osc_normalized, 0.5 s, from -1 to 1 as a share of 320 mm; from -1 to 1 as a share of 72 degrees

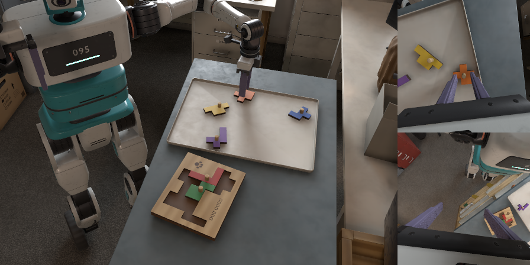R 312 -203 405, 0 0 -100, 0 100 0, 128. L 217 549 42, 0 -1 -100, -64 77 0, 40. Base. Camera 1134 -173 1023, -59 34 -73, 48 87 2

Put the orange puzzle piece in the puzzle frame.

[0.000, 0.000, 0.000, 0.000, 0.000, 0.000, -1.00, -0.001, 0.000, -0.041, 0.000, 0.000, 0.000, 0.99, 0.000, 0.000, 0.000]
